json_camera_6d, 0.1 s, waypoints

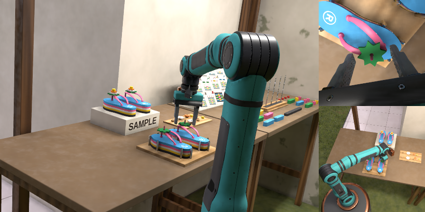R 103 63 1546, -11 96 24, -99 -8 -14, 63. Camera 526, 11 -96 -25
{"arm": {"position": [0.103, 0.063, 1.546], "rotation": [0.115, 0.256, -0.960, -0.987, -0.079, -0.139], "gripper": 0.063}}

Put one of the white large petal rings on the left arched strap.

{"arm": {"position": [0.108, 0.036, 1.547], "rotation": [0.115, 0.256, -0.960, -0.987, -0.079, -0.139], "gripper": 0.063}}
